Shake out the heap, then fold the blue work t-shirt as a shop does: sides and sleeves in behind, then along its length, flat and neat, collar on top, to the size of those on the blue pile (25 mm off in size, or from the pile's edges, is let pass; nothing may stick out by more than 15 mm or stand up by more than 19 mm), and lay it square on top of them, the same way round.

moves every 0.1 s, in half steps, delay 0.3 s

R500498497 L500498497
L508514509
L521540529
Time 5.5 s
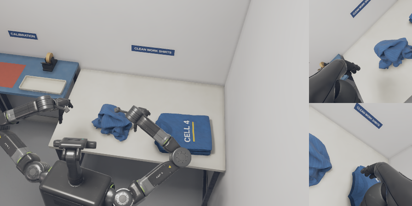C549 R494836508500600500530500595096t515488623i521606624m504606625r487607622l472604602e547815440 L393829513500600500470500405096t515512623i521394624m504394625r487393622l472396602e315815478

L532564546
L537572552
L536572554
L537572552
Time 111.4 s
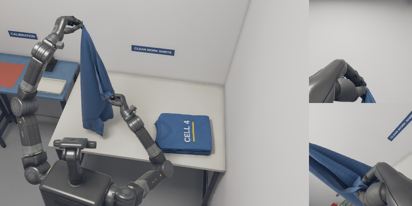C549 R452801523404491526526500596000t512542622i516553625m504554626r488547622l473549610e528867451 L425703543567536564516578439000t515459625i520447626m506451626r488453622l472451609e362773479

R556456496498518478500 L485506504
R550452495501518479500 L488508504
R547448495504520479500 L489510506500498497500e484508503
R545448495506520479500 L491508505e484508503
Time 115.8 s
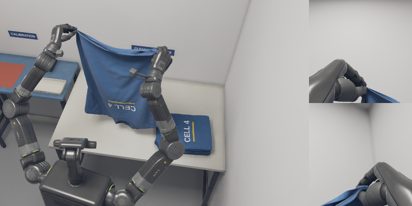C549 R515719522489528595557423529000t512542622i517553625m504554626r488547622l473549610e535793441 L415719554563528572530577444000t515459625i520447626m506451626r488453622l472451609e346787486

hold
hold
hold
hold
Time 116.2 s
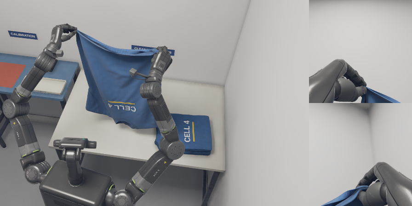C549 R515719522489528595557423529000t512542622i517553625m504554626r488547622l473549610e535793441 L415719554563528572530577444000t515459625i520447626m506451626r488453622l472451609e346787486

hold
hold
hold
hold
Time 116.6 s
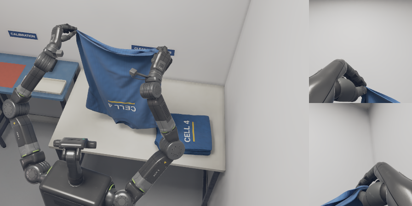C549 R515719522489528595557423529000t512542622i517553625m504554626r488547622l473549610e535793441 L415719554563528572530577444000t515459625i520447626m506451626r488453622l472451609e346787486

hold
hold
hold
hold
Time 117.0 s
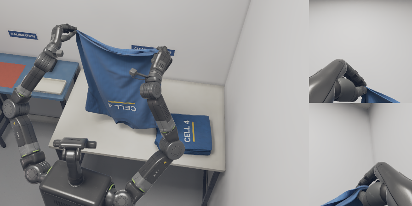C549 R515719522489528595557423529000t512542622i517553625m504554626r488547622l473549610e535793441 L415719554563528572530577444000t515459625i520447626m506451626r488453622l472451609e346787486

hold
hold
hold
hold
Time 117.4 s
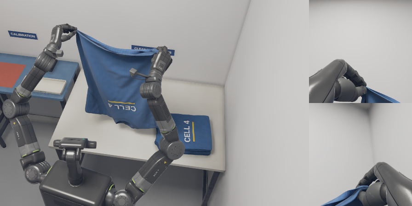C549 R515719522489528595557423529000t512542622i517553625m504554626r488547622l473549610e535793441 L415719554563528572530577444000t515459625i520447626m506451626r488453622l472451609e346787486

hold
hold
hold
hold
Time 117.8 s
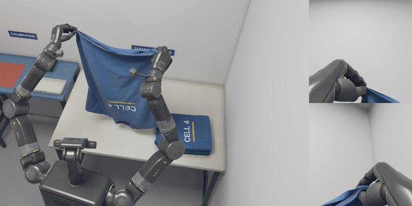C549 R515719522489528595557423529000t512542622i517553625m504554626r488547622l473549610e535793441 L415719554563528572530577444000t515459625i520447626m506451626r488453622l472451609e346787486

hold
hold
B503500501
B511500505
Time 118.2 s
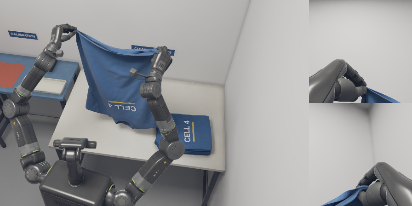C549 R515719522489528595557423529000t512542622i517553625m504554626r488547622l473549610e535793441 L415719554563528572530577444000t515459625i520447626m506451626r488453622l472451609e346787486

B523500511
B535501517
B545501521
B553501525
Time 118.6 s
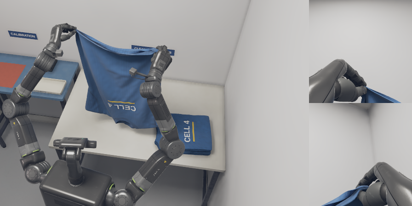C549 R514718524489527595557423529000t512542622i517553625m504554626r488547622l473549610e535793443 L414718554563527573530577444000t515459625i520447626m506451626r488453622l472451609e346787487

B558501527
B559502528
B558502528
B554501526
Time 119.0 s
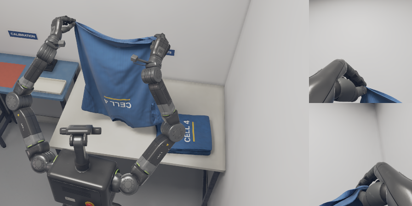C549 R512719545484528595555423532000t512542622i517553625m504554626r488547622l473549610e537793466 L411719570559528576533577446000t515459625i520447626m506451625r488453622l472451609e346787499

B547501522
B538501518
B527501513
B515500507
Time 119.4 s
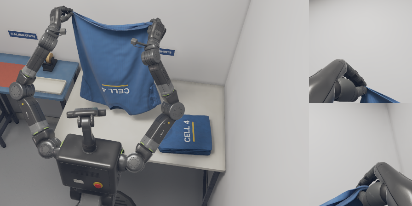C549 R507719575476528593552423537000t512542622i517553625m504554626r488547622l473549610e538793497 L404719593553528580537577448000t515459625i520447626m506452625r488453622l472451609e344787515

L500494487
hold
hold
hold
